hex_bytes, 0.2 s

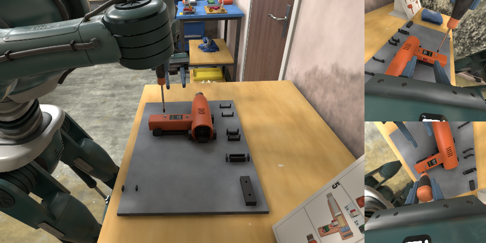R -73 257 649, -1 100 -1, 97 1 -24, 28. L -36 365 748, 11 45 -89, -99 1 -12, 44. Base. Camera 497, -2 57 82, 100 4 0

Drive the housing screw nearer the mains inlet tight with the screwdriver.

800800800800800800D598008008008008008009A5800800800
